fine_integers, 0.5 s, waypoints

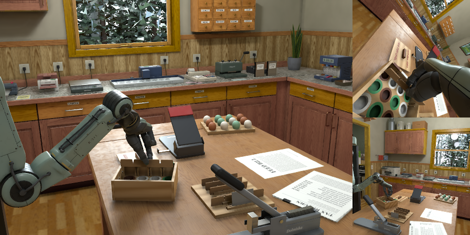R 268 435 110, 28 12 -95, -36 93 1, 0, tips 20 47 149, 31 65 150, 8 65 150, -14 52 68. Base. Camera 865 -515 574, -43 86 -27, 90 44 -2
26751,43538,10965,-5216,27859,967,0,1952,4703,14864,3113,6451,15008,789,6498,14960,-1410,5188,6759,0,0,0

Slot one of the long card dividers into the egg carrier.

27148,43752,10310,-5086,28237,1057,14,2070,5479,14636,3003,5980,14798,803,6045,14772,-1414,5138,6749,14,0,0
